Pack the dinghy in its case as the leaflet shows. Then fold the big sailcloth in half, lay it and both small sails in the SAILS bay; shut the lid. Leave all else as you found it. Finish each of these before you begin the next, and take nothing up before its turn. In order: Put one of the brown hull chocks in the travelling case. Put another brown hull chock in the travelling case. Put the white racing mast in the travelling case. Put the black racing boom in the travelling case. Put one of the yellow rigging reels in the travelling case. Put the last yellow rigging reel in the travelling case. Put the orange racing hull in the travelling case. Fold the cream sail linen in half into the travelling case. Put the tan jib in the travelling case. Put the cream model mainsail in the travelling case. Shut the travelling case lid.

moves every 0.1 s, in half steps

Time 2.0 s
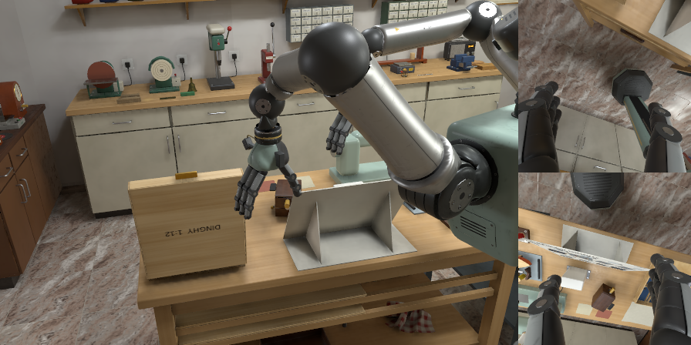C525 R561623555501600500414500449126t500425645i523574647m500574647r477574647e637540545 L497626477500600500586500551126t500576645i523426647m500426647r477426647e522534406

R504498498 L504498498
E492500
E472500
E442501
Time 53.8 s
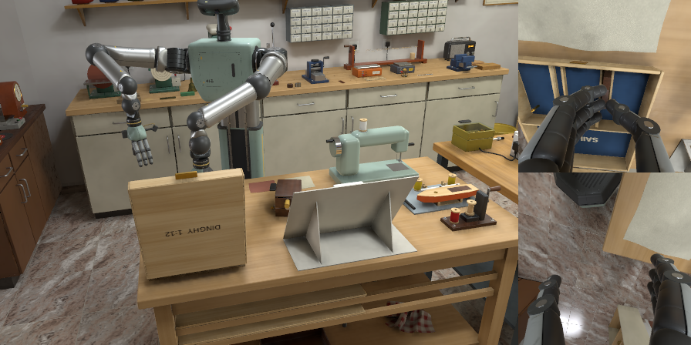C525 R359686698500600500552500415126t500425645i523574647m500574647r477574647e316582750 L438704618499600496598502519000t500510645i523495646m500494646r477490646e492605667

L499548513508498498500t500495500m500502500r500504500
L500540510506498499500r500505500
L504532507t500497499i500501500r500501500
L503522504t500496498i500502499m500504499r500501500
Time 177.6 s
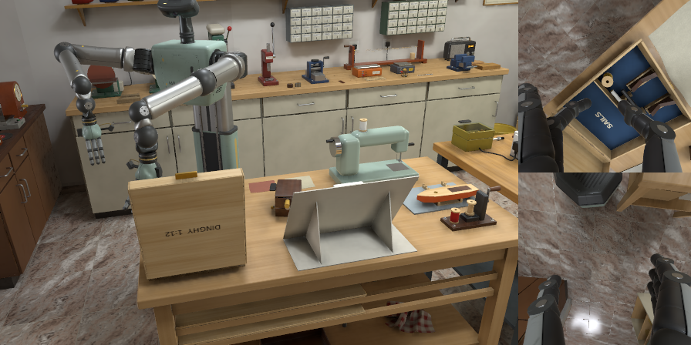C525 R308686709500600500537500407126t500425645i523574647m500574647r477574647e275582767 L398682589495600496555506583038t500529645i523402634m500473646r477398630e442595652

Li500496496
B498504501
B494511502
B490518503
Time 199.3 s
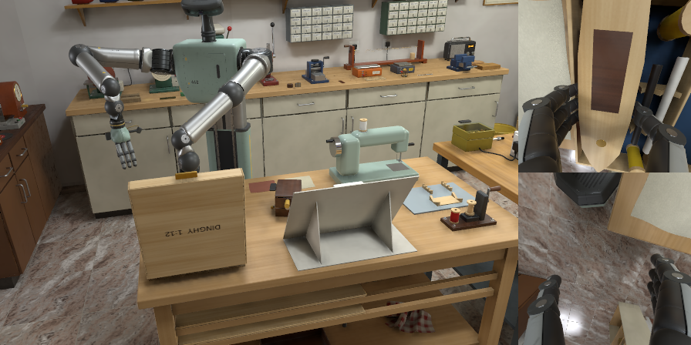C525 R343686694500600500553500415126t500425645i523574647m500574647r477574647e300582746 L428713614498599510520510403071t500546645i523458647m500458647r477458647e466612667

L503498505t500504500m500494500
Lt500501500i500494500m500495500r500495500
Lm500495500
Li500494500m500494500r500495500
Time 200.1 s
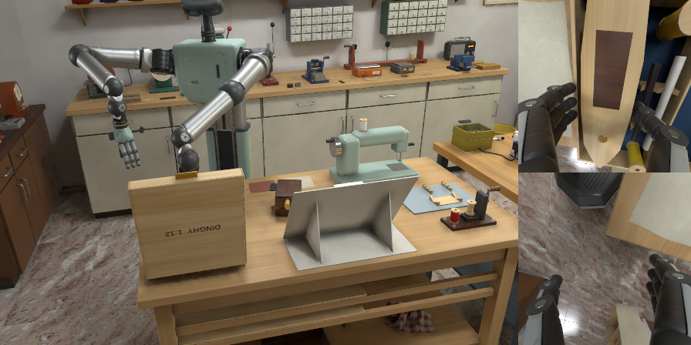C525 R346686694501600500556500417126t500426645i523572647m500572647r477572647e302581741 L428712614498599510520510403081t500550645i523451647m500451647r477451647e468610666

R607492496500472502500t500511500i500490500m500490500r500490500e551480412 L507446503i500502500m500502500r500502500
R609494496500470500500t500510500i500491500m500491500r500491500e556480415 L505442503t500504500i500500501m500499500r500499500
R606494498500472500500t500501501i500499500m500499500r500499500 L503432504t500507500i500496500m500495500r500495500
R602492499500472500500t500511502i500495501m500495501r500495501 L502426508t500510500i500492500m500492500r500492500
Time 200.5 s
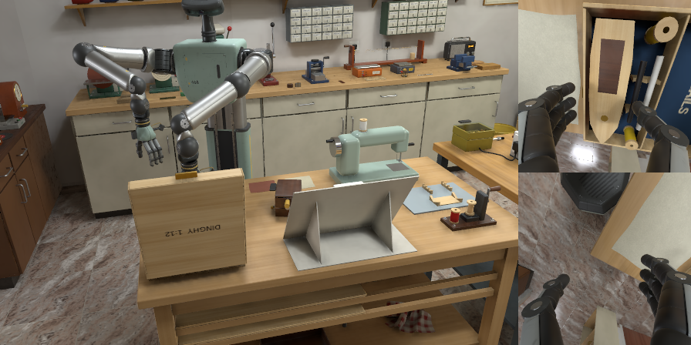C525 R373685693500600500574500432105t500438646i523560647m500560647r477560647e315577722 L429698614498600510520510403085t500552645i523448647m500449647r477449646e473601664

R604492499500472500500t500496499i500499499m500499499r500499499 L499424515r500493500
R605494497500472500500t500500498i500497499m500497499r500497499e581492428 L496436521498510500500e514446497
R603494495500472500500t500500498i500499499m500499499r500499499e585492435 L495458524498530502500e510450500
R603494495500472500500t500512501i500495501m500495501r500495501e588496441 L494476528499544504500
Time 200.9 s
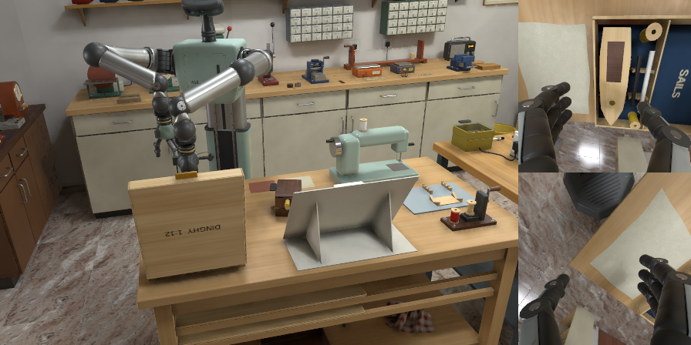C525 R396684692499600500587501450103t500438645i523558646m500558646r477558646e333575706 L427684618498600509510509401098t500559645i523442647m500443647r477442647e478589663

R604494497500472498500t500500499i500500501m500500501r500500501e589500449 L492486530497552505500
R602500497500474498500t500500499i500501500m500501500r500501500e589506455 L490490531495554505500
R597510496498474500500t500497499e594510460 L487494535497554505500
R575514499498480500500 L485496536496554503500
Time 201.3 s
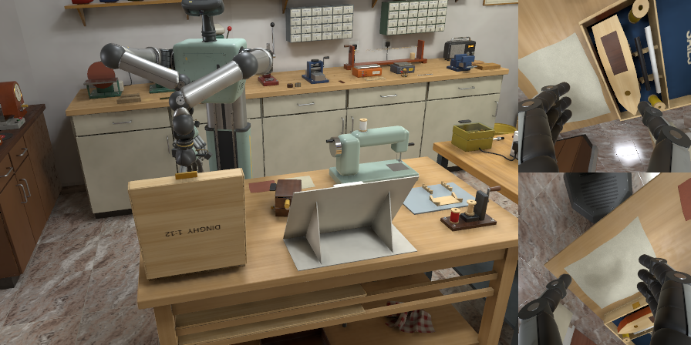C525 R415684691500600500594500467099t500441645i523557647m500557647r477557647e354576696 L425682623498600507474506404099t500559645i523442647m500443647r477442647e481584663

R537508501500490498500 L485498538496556503500
R507500503 L483498538496556503500
L482498541496556503500
L481498539496554503500
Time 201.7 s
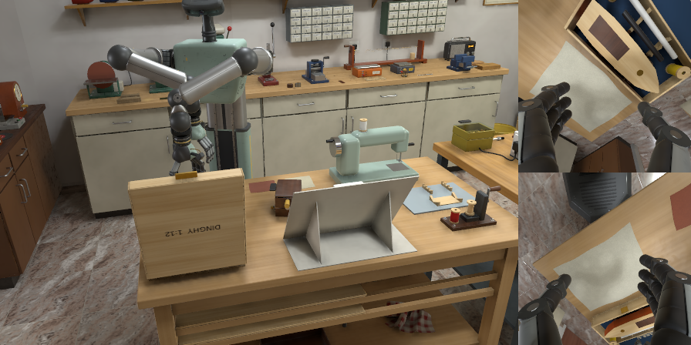C525 R423685690500600500596500474101t500440645i523558647m500558647r477558647e358577694 L421682632499600505432503427099t500559645i523442647m500443647r477442647e481580664

L487498537496554503500
L487498537496554503500
L487498537496554501500
L485500538496556501500
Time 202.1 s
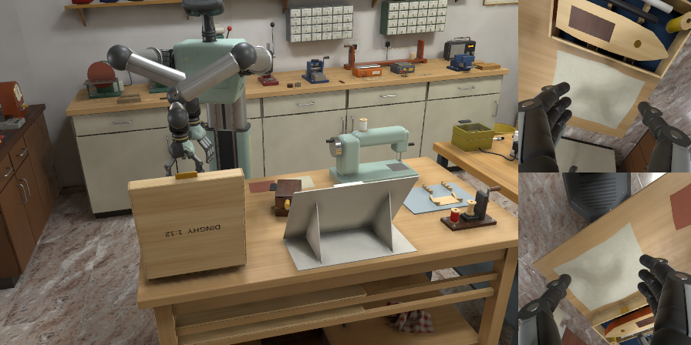C525 R423685690500600500596500473101t500440645i523558647m500558647r477558647e358577694 L418683640499600503408501461099t500559645i523442647m500443647r477442647e479576665

L483498536496556501500
L485498536498554500500
L488500533498554500500
L490506531498552500500
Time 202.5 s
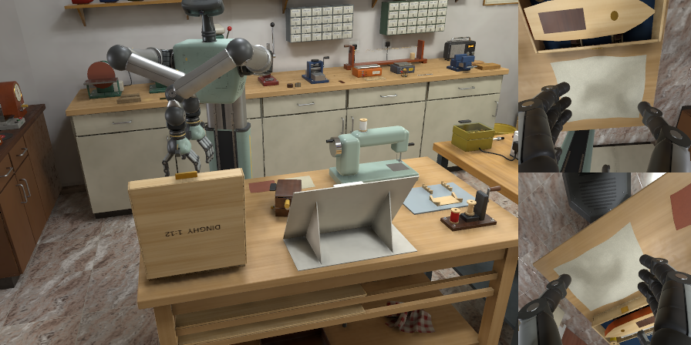C525 R423685690500600500596500473101t500440645i523558647m500558647r477558647e358577694 L415683647500600501400500502099t500559645i523442647m500443647r477442647e476572667

L488514533498544500500
L490516529498530500500
L493508516498516500500
L499500506
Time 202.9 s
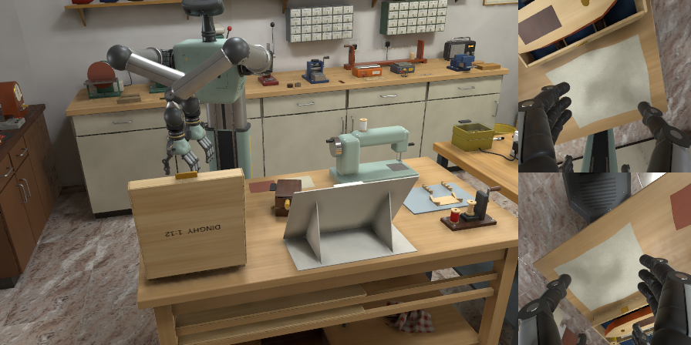C525 R423685690500600500596500473101t500440645i523558647m500558647r477558647e358577694 L412686652500600500404500527099t500559645i523442647m500443647r477442647e473571668

hold
hold
hold
hold
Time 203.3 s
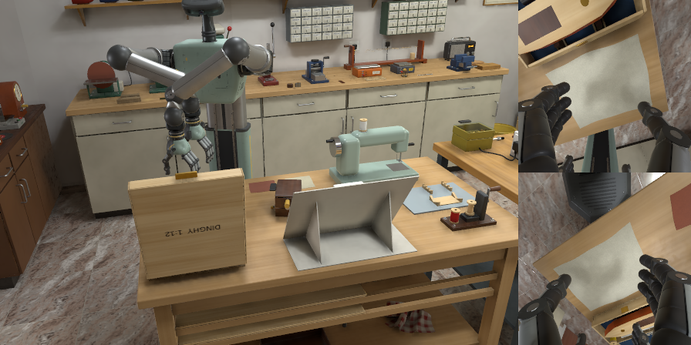C525 R423685690500600500596500473101t500440645i523558647m500558647r477558647e358577694 L413685652500600500404500527099t500559645i523442647m500443647r477442647e473571668

R502500500 L498500500
L496500499
hold
hold
R500498502
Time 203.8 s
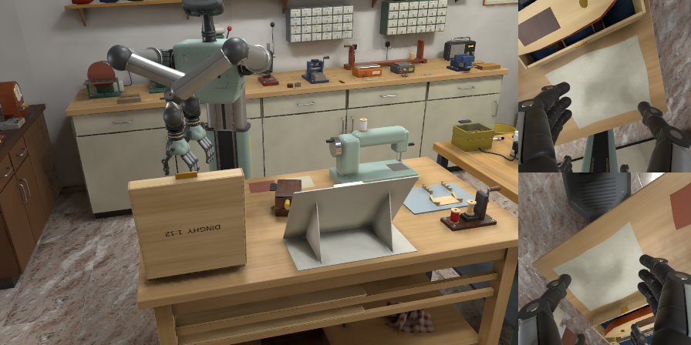C525 R423686690500600500596500473101t500440645i523558647m500558647r477558647e358577694 L412686651500600500404500527099t500559645i523442647m500443647r477442647e473572668

B501495506
B503485519
L498498502 B506473535
R494500501500500500500 B508462549
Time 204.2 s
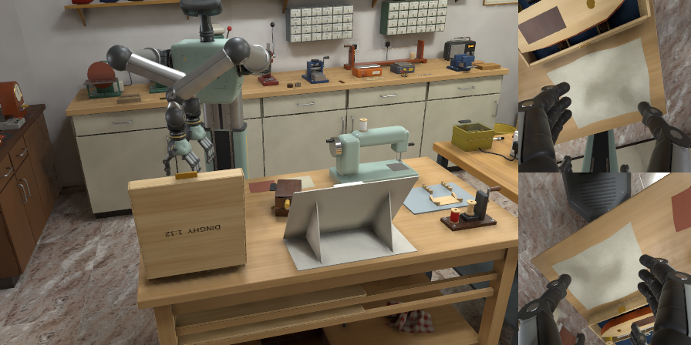C525 R423685689500600500598500479101t500440645i523558647m500558647r477558647e357577690 L414685650500600500402500521099t500559645i523442647m500443647r477442647e473572670

B510453559
B512448566
B513447569
R502498502 B513448569
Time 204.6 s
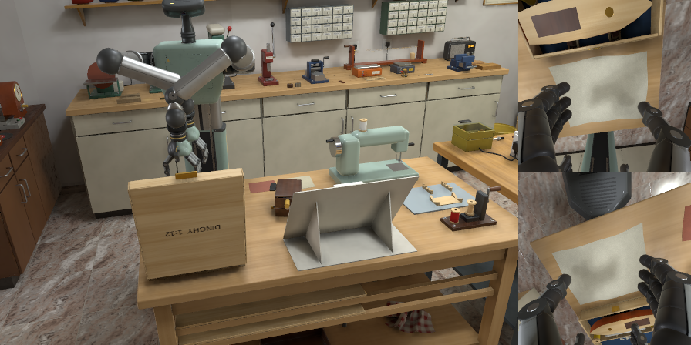C525 R417686687500600500600500498101t500440645i523558647m500558647r477558647e354577674 L416685646500600500400500502099t500559645i523442647m500443647r477442647e471572678

B512452563
B510459553
B507469541
B504480527
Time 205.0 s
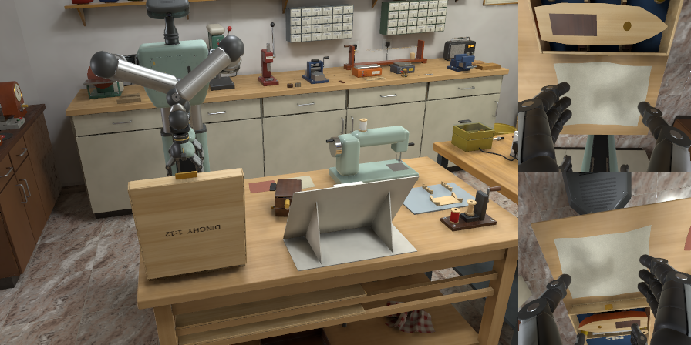C525 R413686683500600500599500515101t500440645i523558647m500558647r477558647e353577660 L419686643500600500401500485099t500559645i523442647m500443647r477442647e468572683

B502491511
hold
hold
hold
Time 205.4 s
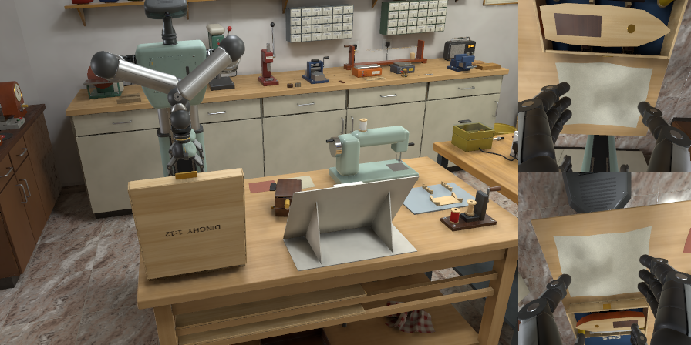C525 R414685683500600500599500517101t500440645i523558647m500558647r477558647e354577659 L420685643500600500401500483099t500559645i523442647m500443647r477442647e468571684

hold
hold
R498504501 L498504501
R500516502e498520500 L500516502e498520500
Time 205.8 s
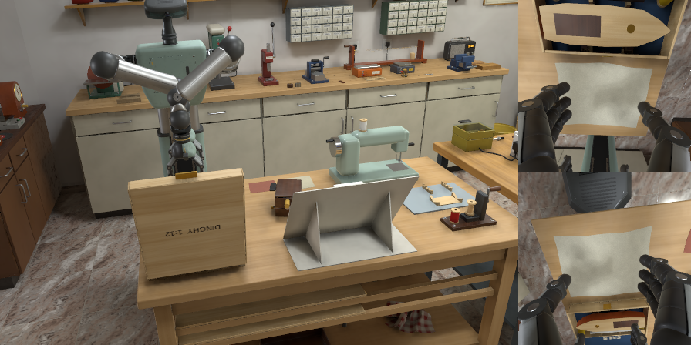C525 R414686683500600500599500517101t500440645i523558647m500558647r477558647e354577659 L420686643500600500401500483099t500559645i523442647m500443647r477442647e468572684

R501532502e498536500 L501532502e500538500
R501542502e500546500 L501542502e500548500
R500542502e500544500 L500542502e498546500
R500538502e498542500 L500538502e498542500
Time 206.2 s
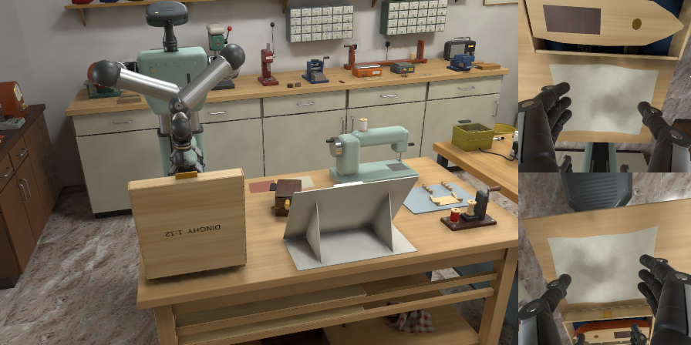C525 R414695683500600500599500517101t500440645i523558647m500558647r477558647e354586659 L420695643500600500401500483099t500559645i523442647m500443647r477442647e468581684

R500524502e498528500 L500522502e498528500
hold
hold
hold
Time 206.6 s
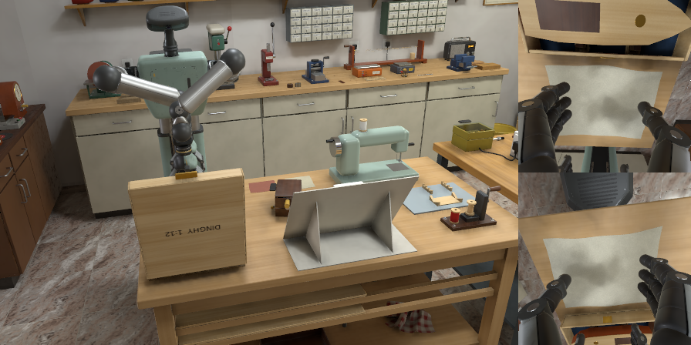C525 R414698683500600500599500517101t500440645i523558647m500558647r477558647e353590659 L420698643500600500401500483099t500559645i523442647m500443647r477442647e468584684

hold
L500500502
R499508504 L499510504
R497534505 L499534506
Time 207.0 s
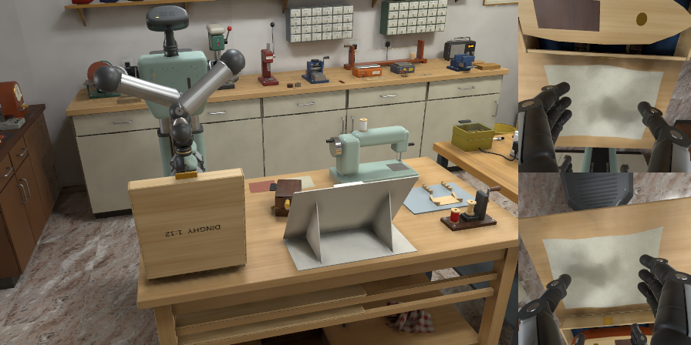C525 R414700683500600500599500517101t500440645i523558647m500558647r477558647e354590659 L420700643500600500401500483099t500559645i523442647m500443647r477442647e468584684

R495556505 L501556506
R495562505 L501562506
R495562505500500498500 L501562504500498500500e499560487
R495562505 L501562506e503568488
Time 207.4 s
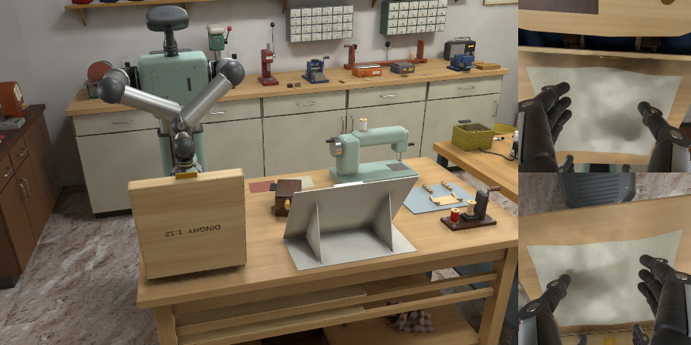C525 R413712684500600500599500517101t500440645i523558647m500558647r477558647e355600657 L420712644501600500401501483099t500559645i523442647m500443647r477442647e467595681

R497554505 L501554506
R499540504 L501538506
R498526501 L499526504
R498518501 L498520501
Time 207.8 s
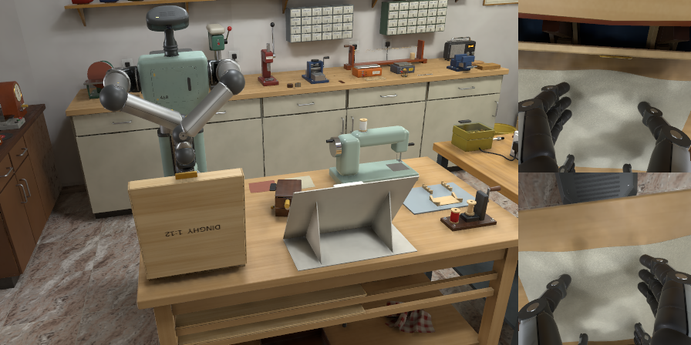C525 R412722684501600500599499517101t500440645i523558647m500558647r477558647e357607657 L420722645501600500402501483099t500559645i523442647m500443647r477442647e467603680

R500514502e506508501 L498514501
R500508502e506498501 L499506504
hold
hold
hold
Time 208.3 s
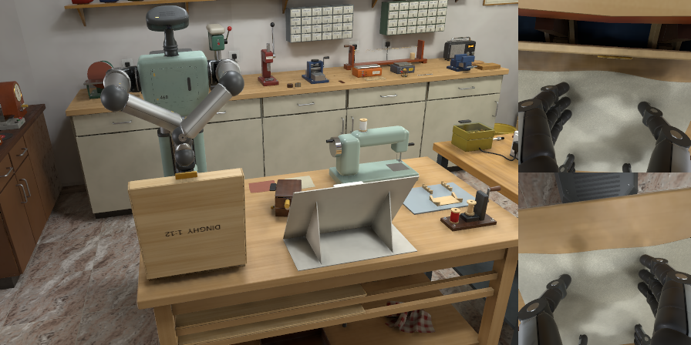C525 R412724684501600500599499517101t500440645i523558647m500558647r477558647e357608657 L420723645501600500402501483100t500560645i523442646m500442647r477442647e466604680

L501502502
R501498502
hold
R502498500
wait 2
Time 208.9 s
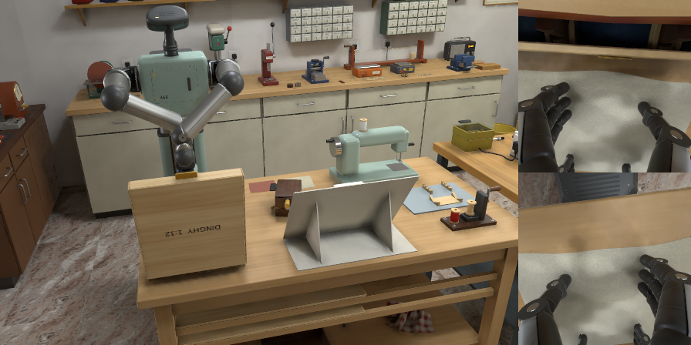C525 R412724684501600500599499517101t500440645i523558647m500558647r477558647e358608657 L420723644501600500402501483100t500560645i523442646m500442646r477442647e466604680

hold
R500502502
R500504502
Li500501500
Li500501500
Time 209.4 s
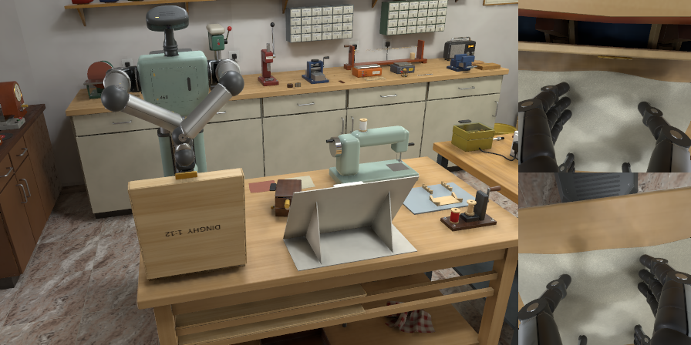C525 R412724684500600500599499517101t500440645i523558647m500558647r477558647e358608657 L420723644501600500402501483100t500560645i523442646m500442646r477442647e466604680

Li500501501m500499500
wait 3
R500504502500500498500
R500506502 Lm500501500
hold
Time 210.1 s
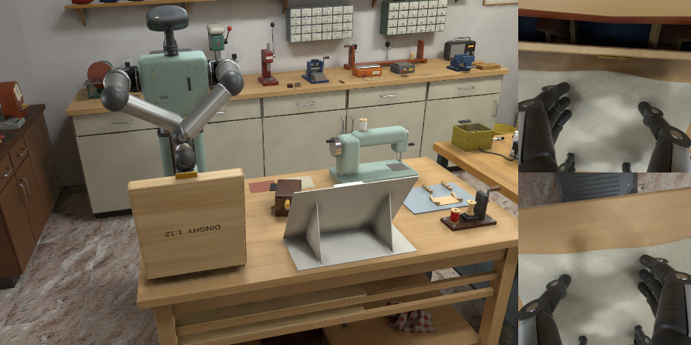C525 R412724684501600500599499517101t500440645i523558647m500558647r477558647e358608657 L420723645501600500402501483100t500560645i523442647m500442647r477442647e466604680

hold
Rt500502500 L500504502502500500500t500497500i500502500m500502500r500502500
R500506502500500498500t500509501i500496501m500496501r500496501 L500506502t500491501i500504501m500505501r500505501
Rt500519501i500491501m500491501r500491501 Lt500481501i500509501m500510501r500510501
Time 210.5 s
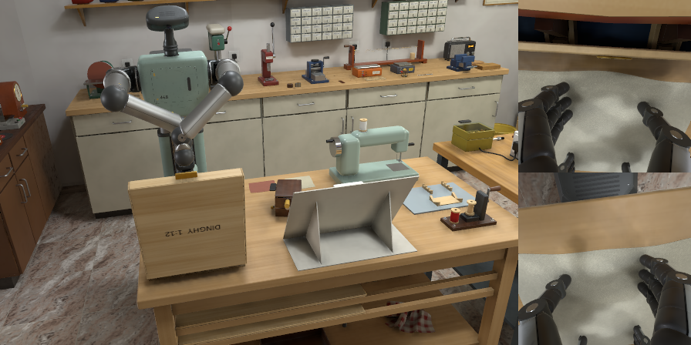C525 R412724684501600500599499517099t500441645i523558647m500558647r477557647e357608657 L420723644502600500402502483096t500558645i523442647m500444647r477444647e465604679

Rt500529500i500486501m500486501r500486501 Lt500471499i500516501m500515501r500515501
Rt500530499i500486501m500486501r500486501 Lt500473499i500516501m500514501
Rt500526498i500488500m500488500r500489500 Lt500479498i500514500m500512500r500512500
Rt500520497i500490499m500490499r500491499 Lt500486497i500511499m500510499r500510499
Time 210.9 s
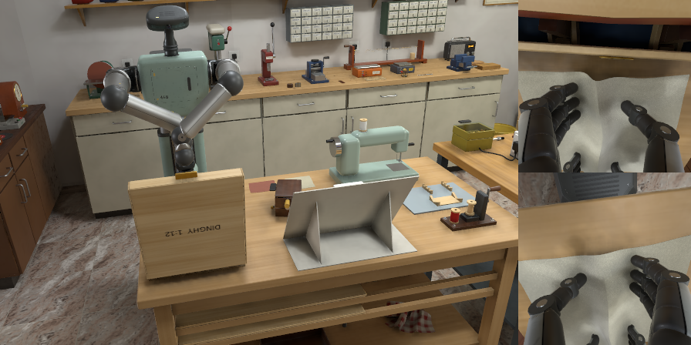C525 R413724684501600500599498517060t500467644i523545647m500545647r477545648e357608657 L421723645502600500402502482057t500531645i523455647m500456647r477457647e465604680

Rt500514497i500490499m500490499r500490499 Lt500494498i500509499m500509499
Rt500515496i500483498m500483498r500483498 Lt500491497i500516498m500515498r500515498
R496506501t500509498m500486499r500486499 Lt500495499i500514499m500513499r500512499
Rt500499500i500493499m500494499r500494499 Lt500502501i500507500m500506500r500505500
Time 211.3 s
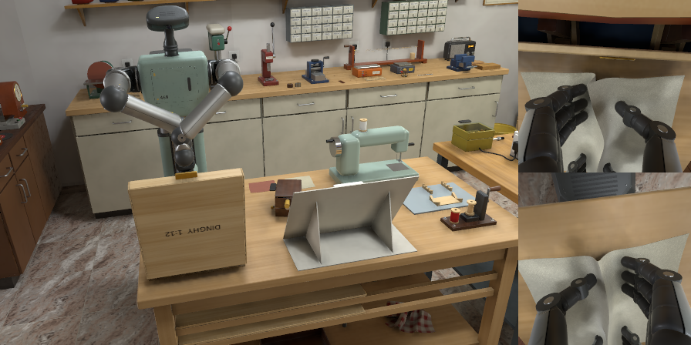C525 R413725684503600500599497517033t500480641i523530645m500531646r477531646e357609657 L421724644502600500402502483037t500524642i523468645m500469645r477469646e465604679

Rt500492502i500498500m500498500r500498500 Lt500507502i500502501r500500501
R496502501t500483503i500506501m500505501r500505501 Lt500514502i500495501m500494501r500494501
R496502501500500500500t500488503i500501501m500500501r500500501 Lt500507502i500501501m500499501r500499501
Rt500485503i500504501m500503501r500503501 L499504504500500500500t500507501i500497501m500496501r500496501
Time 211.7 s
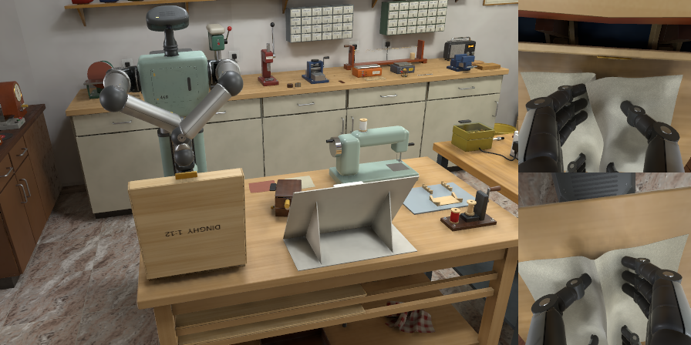C525 R413724684503600500599497517043t500472643i523533646m500533646r477533646e356608657 L420723644502600500402502483048t500533644i523466646m500467646r477467646e465604679

Ri500501501m500501501r500500501 Li500499501
R498504501t500484502i500504500m500504500r500504500 Lt500509501i500495501m500493501r500493501
Rt500487502i500501500m500501500r500501500 Lt500506501i500498501m500497501r500496501
Rt500487502i500502500m500502500r500502500 Lt500506500i500497500m500496500r500495500
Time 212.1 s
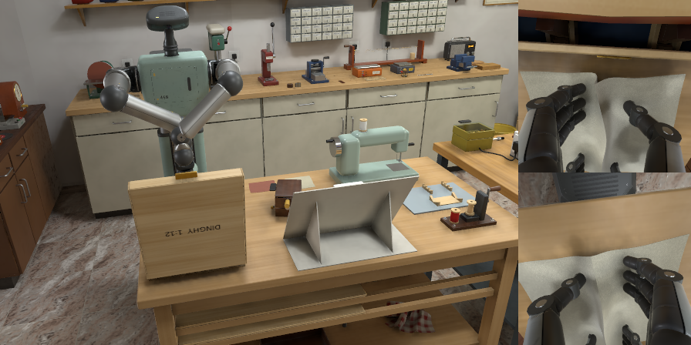C525 R413724684502600500599498517055t500463645i523535647m500535647r477535647e357608657 L420723644502600500402502483055t500537645i523465647m500464647r477464647e465604679

Rt500497501i500498500m500498500r500498500 Lt500499500i500501500m500501500r500501500
Rt500504500r500497500 Lt500496500i500502500m500502500r500502500
Rt500501500i500499500m500499500r500498500 Lt500487498i500506499m500507499r500507499
R498506501501500496500t500504500i500496500m500496500r500496500 Lt500478495i500511498m500511498r500512498
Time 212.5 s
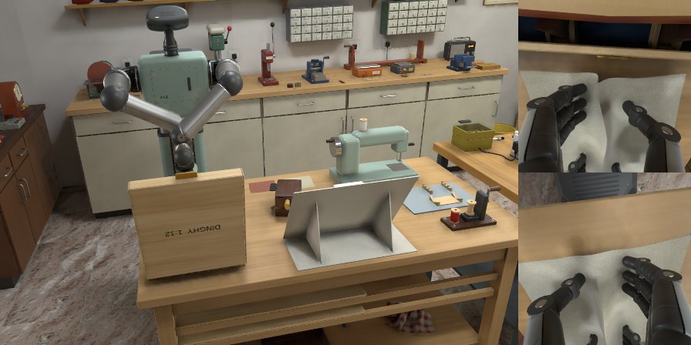C525 R412724684502600500599498517054t500463645i523534647m500534647r477533647e357608657 L420723645502600500402502483048t500533644i523467646m500467646r477467646e465604679

Rt500505500i500495500m500495500r500496500 Lt500473492i500514497m500514497r500515497
Rm500495500r500495500 Lt500477493i500514498m500514498r500514498
Rt500505500i500495500m500495500r500495500 L500502502500500500500t500484495i500512498m500512498r500512498
Ri500495500m500495500r500495500 L500500502t500493499i500508499m500508499r500508499
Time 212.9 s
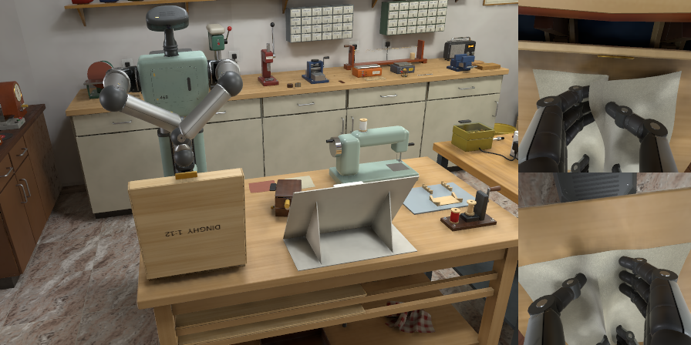C525 R412724684502600500599498517047t500464645i523529647m500529647r477529647e356608657 L420724645503600500402503483011t500510638i523481644m500481644r477481644e464604679

Rt500506500i500495500m500495500r500495500 Lt500515507i500495503m500495503r500495503
Rt500509500i500495500m500496500r500496500 L500498502500500498500i500493503m500493503r500494503
Rt500503500i500499500m500498500 Lt500513506i500495504m500495503r500495503
Rt500511498i500495498m500494498r500494498 Lm500498502
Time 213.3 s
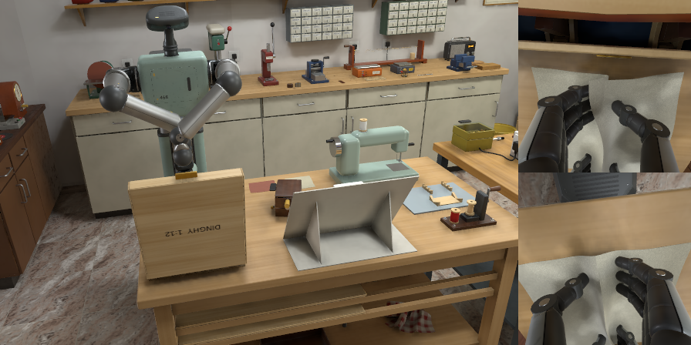C525 R412724684502600500598498517038t500468645i523524647m500524647r477523647e356608657 L420723645504600500402504483023t500520644i523479646m500479646r477479646e464604679

R501506502501500496500t500501500i500497500m500497500r500497500 Lt500499500i500500501m500501500r500501500
Rt500504500i500496500m500495500r500495500 Lt500490497i500504498m500506498r500506498
Rt500505501i500497501r500496501 Lt500481493i500509497m500510497r500511497
R501504502501502496500t500509501i500496500m500496500r500495500 Lt500478490i500512496m500512496r500513496
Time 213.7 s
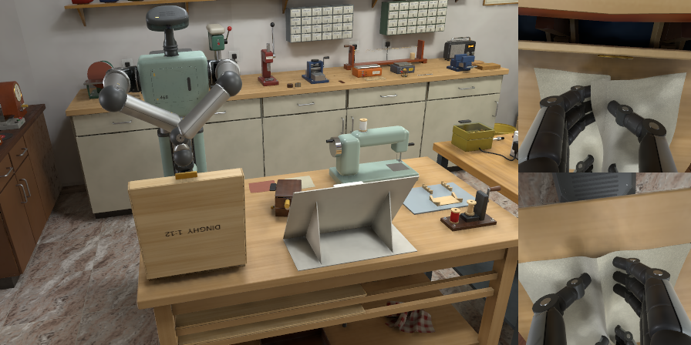C525 R412724684503600500599497517029t500472644i523520646m500519646r477518647e356608657 L420724645504600500402504483007t500510641i523484644m500485645r477485645e464604679

Rt500510501i500496500m500495500r500495500 Lt500485494i500509498m500509498
R501506502t500511501i500495500r500495500 Lt500488495i500508498m500509498r500508498
Rt500510500i500496500m500496500r500495500 Li500506499r500507499
Rt500504500i500496500m500495500r500496500 Lt500490496i500505499m500510497r500507498
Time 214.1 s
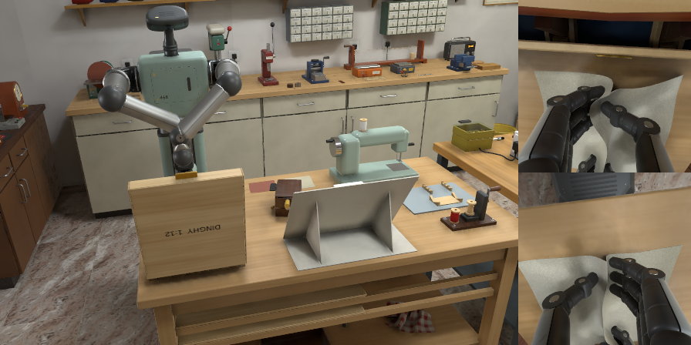C525 R412724684504600500599496516013t500484644i523515646m500514646r477513647e355608657 L420724645504600500402504483000t500503639i523492643m500487645r477491644e464604679

Rt500504500i500495500r500495500 L502502500500500498500t500489495i500505499m500511497r500507498
Rt500503501m500495500r500495500 Lr500507498
Ri500495500m500495500r500495500 Lt500488494m500512496
Rt500503501i500495500m500495500r500494500 L501502502i500505499r500508497
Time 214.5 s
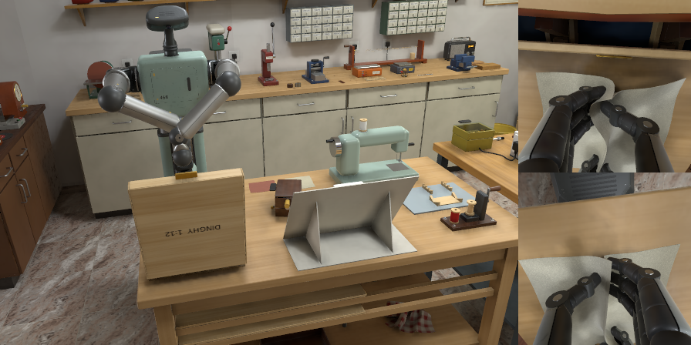C525 R412724684504600500599496516004t500487644i523510647m500509647r477507647e355608657 L420724645504600501402504483000t500503640i523494643m500487645r477492645e463604679

Rt500503501i500495500m500495500r500494500 Lm500513496
Rt500504501i500495500m500495500r500494500
Rt500498501i500495500m500495500 Lt500487494r500508497
Rt500498500i500495500m500494499r500496499 Lt500487493i500504498
